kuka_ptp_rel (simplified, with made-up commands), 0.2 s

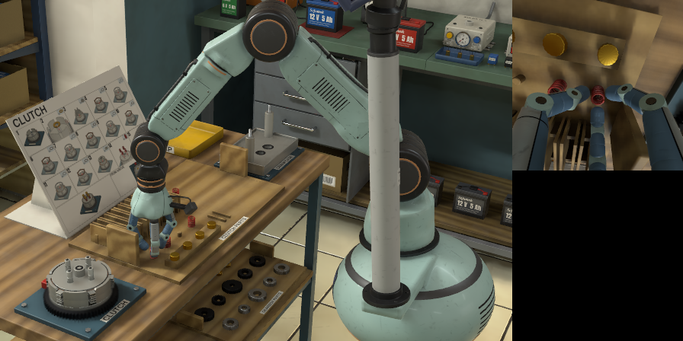R joints -23 34 103 -5 37 -44, 452 195 39, 0 -1 -100, 33 94 0, 23, tips 0 -20 146, 17 10 147, -17 9 146. Torso joints 293. Base. Camera -476 1502 1049, 41 -79 -46, -88 -47 3

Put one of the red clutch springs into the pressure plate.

PTP_REL {A1 0.01, A2 0.23, A3 -0.07, A4 -0.02, A5 -0.14, A6 0.01}
GRIP(22.8)
